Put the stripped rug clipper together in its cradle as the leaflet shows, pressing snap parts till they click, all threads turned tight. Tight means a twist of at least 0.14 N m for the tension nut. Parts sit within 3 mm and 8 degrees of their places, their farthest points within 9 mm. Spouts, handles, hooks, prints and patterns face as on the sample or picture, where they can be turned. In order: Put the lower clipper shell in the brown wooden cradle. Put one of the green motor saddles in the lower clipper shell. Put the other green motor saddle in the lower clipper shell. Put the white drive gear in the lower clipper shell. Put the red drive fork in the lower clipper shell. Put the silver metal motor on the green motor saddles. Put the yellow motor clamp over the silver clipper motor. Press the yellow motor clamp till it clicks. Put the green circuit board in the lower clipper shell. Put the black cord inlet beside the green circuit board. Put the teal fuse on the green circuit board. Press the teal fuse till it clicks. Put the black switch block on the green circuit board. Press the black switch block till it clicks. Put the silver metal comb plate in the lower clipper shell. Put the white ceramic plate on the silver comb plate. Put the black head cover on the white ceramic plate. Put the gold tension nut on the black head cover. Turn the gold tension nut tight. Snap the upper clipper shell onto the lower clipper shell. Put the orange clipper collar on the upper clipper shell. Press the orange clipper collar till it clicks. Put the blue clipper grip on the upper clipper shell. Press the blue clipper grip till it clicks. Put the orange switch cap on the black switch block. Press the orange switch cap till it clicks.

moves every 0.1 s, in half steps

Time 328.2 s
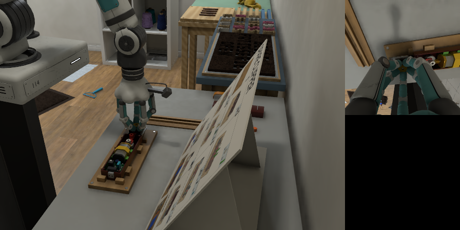C530 R475629460500600500403500476015t500484646i515493647m512511646r493513646l486498646e426477469

R496498500500514500500t501515491l522499487
R496496500500514500500
R498496498502516500500t501515491i479514485m480486485r508479486l522498487
R498498498502516500500
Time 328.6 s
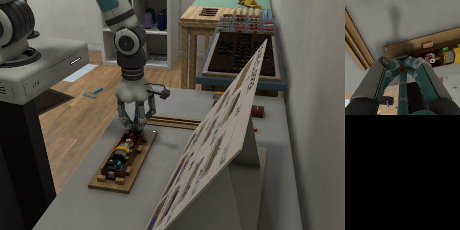C530 R475629460500600500401500486015t500484646i514493647m512510646r493513646l486498646e426477469

R498498500500516500500t501515491i480516484m479487485r507479486l523497486
R496496500500516500500
R496496500500514498500t501515491i481517485m478488485l524495486
R496498500500510498500
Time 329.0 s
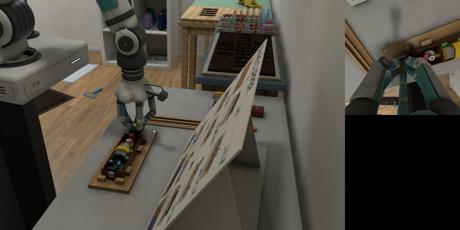C530 R475629460500600500400500496015t500484646i514493647m511510646r493513646l485498646e426477469

R498498500
Rt501515491i481517485m478488485r506478486l524494486
Rt501515491m486484487
Rt500498499i498504497m499499498r499499498l502498498
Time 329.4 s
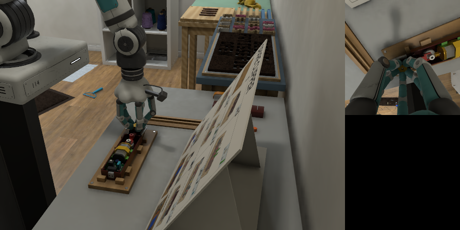C530 R475629460500600500400500498014t500484646i515494647m501515645r492511646l486495646e426477469

Rt500494499i504498500m506500500r500505500l496501500
Rt500494499r501506500l495502500
Rt500494499i504498500m508500500r501506500l495502500
Rt500499501i504498500m508499500r498504500l496500500
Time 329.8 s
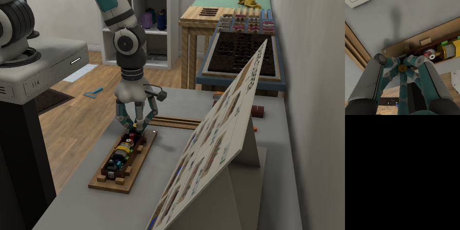C530 R475629460500600500400500498023t500477645i519492647m507515645r492516645l482497646e426477469

Rt500502501i502499500m506501500r496503500l496497500
Ri501501500m503505501r496501501
Rt500501501i500502500m501504502r497500501l499497501
hold
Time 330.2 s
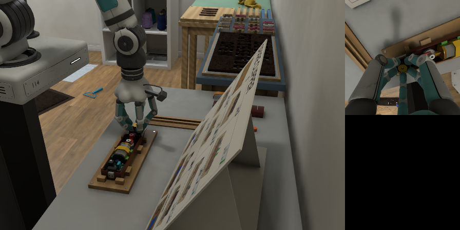C530 R475629460500600500400500498028t500479646i522492647m513518645r488519646l478494646e426477469

Rr499499501
Ri500501500
Rr499500500
Rm500499500
Rt500498500i501500500m501500500r499501500l499499500
Rt500495500i504499500m503503500r497504500l496498500
Rt500493500i506498500m504505500r496505500l494498500
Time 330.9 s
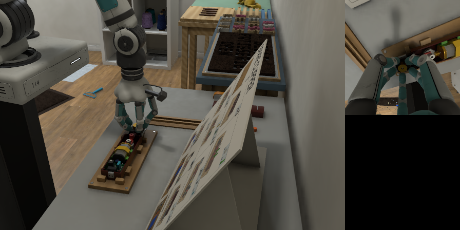C530 R475629460500600500400500498034t500475647i523492647m515520647r486520647l477492647e426477469

hold
Rm502503500r498503500
hold
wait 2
R498494498
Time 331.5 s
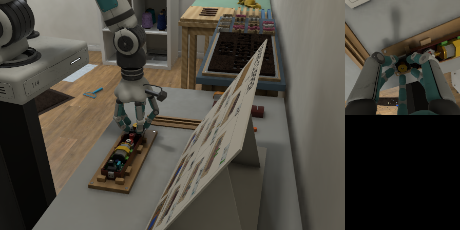C530 R475629460500600500400500498042t500471647i528491647m517523647r483524646l472491647e426477469

R496482498
R496470500
R498468500
R498472500
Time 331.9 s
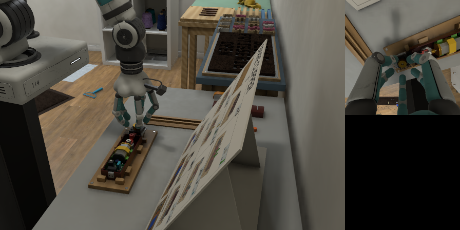C530 R475624460501600500400501498042t500471647i528491647m517523647r483524647l472491647e421475470

R498482498
hold
hold
hold
hold
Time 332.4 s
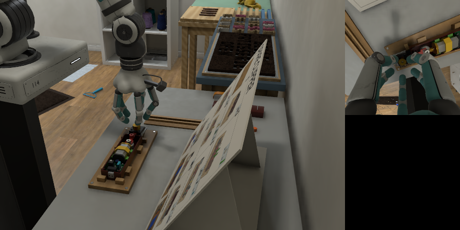C530 R475622460500600500400500498042t500471647i528491647m517523647r483524646l472491647e419474470

hold
R498500500
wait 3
Rt500497501i505498501m502503501r498502501l495498501
Rt500482505i523492505m510514505r490514505l477492505
Rt500464505i547485503m523532505r477532505l453485503
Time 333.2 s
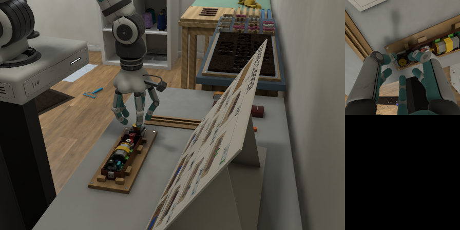C530 R475622460500600500400500498062t500460650i540487651m523531650r477531650l460487651e419474470

Rt500448499i566479490m530542500r469542500l434479490
Rt500460496i556482484m526536495r474536495l444482484
Rt500475494i534489485l466489485
Rt500490497i521493486l479493486
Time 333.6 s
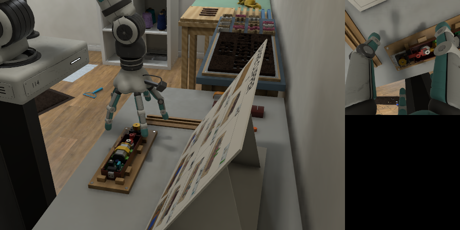C530 R475622460500600500400500498158t500413647i602467638m551571648r449571647l398467638e419474470

Ri512496490l488496490
Ri508497493l492497493
Ri503499497
R506498506500494500500t500507500m498497500r502497500
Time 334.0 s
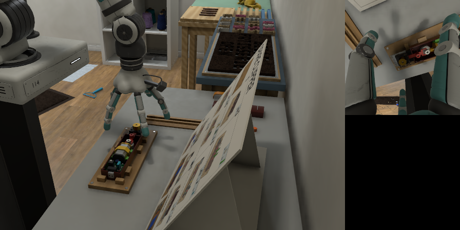C530 R475622460500600500400500498158t500410647i610464631m553573647r448572647l388463630e419474470

R518498521500484500500t500510500m496494500r504494500
R535500543500470500500t500511500m494492500r506492500
R551500566500456500500t500509500m494492500r506492500
R566498579500446500500t500507500m494492500r506492500
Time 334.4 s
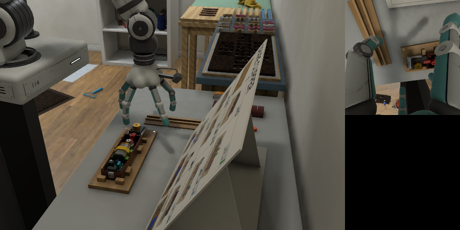C530 R484622471500600500404500472138t500424647i611464631m546563647r455563647l388463629e424476473

R576498582500442500500t500505500m494492500r506492500
R585500576502442500500t500505500m494491500r506491500
R593504567502446500500t500505500m494491500r506491500
R602504554502452498500t500506500m494491500r506491500
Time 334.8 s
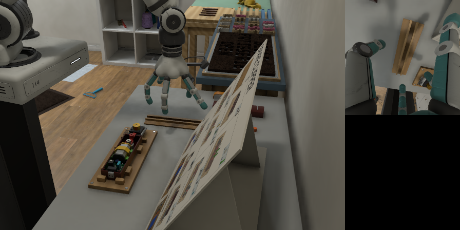C530 R504623487499600500424499435117t500430647i611464631m538552647r462552647l387463629e436482480

R609506542502458498500t500507500m493491500r507491500
R612506532502462498500t500508500m493491500r507491500
R612506528500464498500t500508500m493491500r507491500
R612506526500466498500t500508500m493491500r507491500
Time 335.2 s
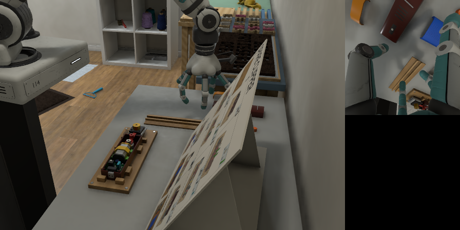C530 R529624495499600500446499416093t500440647i611464631m530542647r470542647l387463629e451493484

R612508526500466498500t500508500m493491500r507491500
R608506526502466498500t500508500m497496500r503496500
R605506524502468498500t500509500m497496500r503496500
R583508518500474498500t500510500
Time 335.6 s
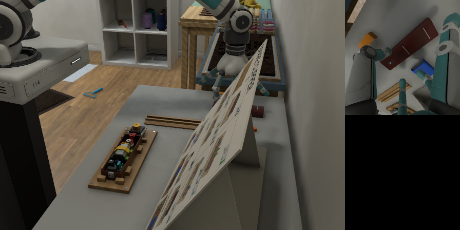C530 R552627500499600500468500405075t500450647i611464631m526535647r475535647l388463629e464510487

R553512512500484498500t500504499m497496499r502496499
R526510506500492498500t500515496i499500500m491488496r508488496l504501503
Rt500503500i502499498m500499500r500499500l499500500
R500498500t500505499i502499498m499498499r502498499l499500500
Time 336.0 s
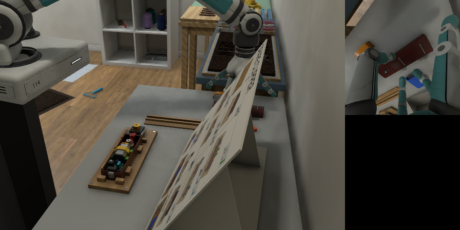C530 R557629502499600500473500404059t500460646i610464632m521529646r478529646l389464630e469518488

Rt500497502m504506502r496506502l498499498
Ri503499497
Rt500498501l499500499
Rm501501500l498500498
hold
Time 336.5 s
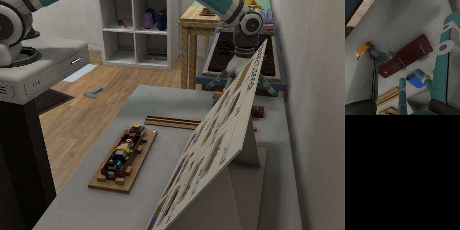C530 R558629502499600500473500404067t500458647i611464631m524533647r475534647l391465632e469518488

Rl496499496
Rl498499498
R496504498
R496520498l497499497
R498530498
